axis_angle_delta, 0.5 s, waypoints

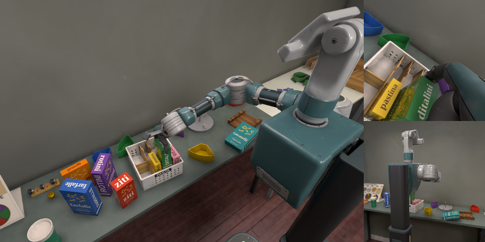R 495 197 204, -1 -2 -100, 99 -12 -1, 75, tips 15 3 125, 23 92 125, 6 92 125, -10 43 56, -22 42 51. Base. Camera -117 509 921, 63 -43 -65, -57 -82 -1

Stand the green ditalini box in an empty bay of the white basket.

position: 0.1 0.0 -2.2; rotation: 0.39 0.59 0.71 0.7; gripper: 6.0; thumb: 0.1 2.1 -0.1; index: -0.1 -1.1 0.0; middle: 0.0 -1.1 -0.1; ring: 0.0 0.0 0.0; little: 0.1 -0.1 0.1
base: 0.0 0.0 0.0
